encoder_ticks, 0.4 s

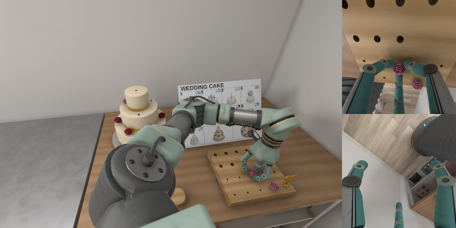R joints -17 130 29 111 -83 99 94, 386 -352 358, 0 0 -100, 0 100 0, 142, tips 0 -82 147, 71 41 147, -71 41 147. L joints 62 51 -64 95 -143 123 17, 474 317 57, -13 -4 -99, 93 33 -14, 24, tips 0 20 146, 17 -10 146, -18 -10 147. Torso joints 363. Base. Head 70 37. Camera 55 82 612, 27 75 -60, 94 -34 0
1853,3522,2376,3306,1103,3179,3115,142,0,-82,147,71,41,147,-71,41,147,2749,2624,1324,3129,420,3444,2246,24,0,20,146,17,-10,146,-18,-10,147,363,0,0,2048,2845,2469

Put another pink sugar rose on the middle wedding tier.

1853,3522,2376,3307,1103,3179,3116,142,0,-82,147,71,41,147,-71,41,147,2831,2675,1311,3181,451,3520,2221,9,0,12,143,7,-4,141,-7,-4,141,363,0,0,2048,2844,2469
